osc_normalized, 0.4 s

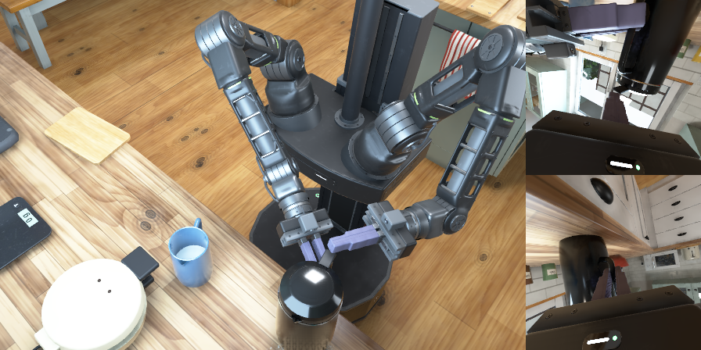R 477 293 993, 43 85 -30, -90 43 -4, 11. L 471 297 1127, 89 -44 12, 44 90 0, 0. Camera 918 515 1900, -48 -43 -77, -68 74 0

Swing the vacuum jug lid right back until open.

[-0.004, -0.001, 0.003, 0.000, 0.000, 0.000, 1.00, -0.002, -0.002, -0.090, 0.000, 0.000, 0.000, 1.00]
